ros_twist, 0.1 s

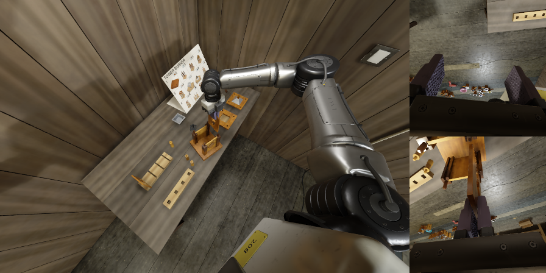R 478 -330 1106, -22 2 -98, -5 -100 -1, 5. L 352 380 1466, 0 0 -100, 0 -100 0, 94. Base. Head -40 63. Camera 208 -41 1647, 35 -29 -89, -65 -76 0

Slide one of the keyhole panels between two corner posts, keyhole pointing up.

right_twist: {linear: {x: -0.002, y: -0.002, z: -0.021}, angular: {x: 0.00, y: 0.00, z: 0.00}}
right_gripper: {position: 0.000}
left_twist: {linear: {x: 0.000, y: 0.000, z: 0.000}, angular: {x: 0.00, y: 0.00, z: 0.00}}
left_gripper: {position: 0.094}
cmd_vel: {linear: {x: 0.000, y: 0.000}, angular: {z: 0.00}}
head: {pan: 0.00, tilt: 0.00}
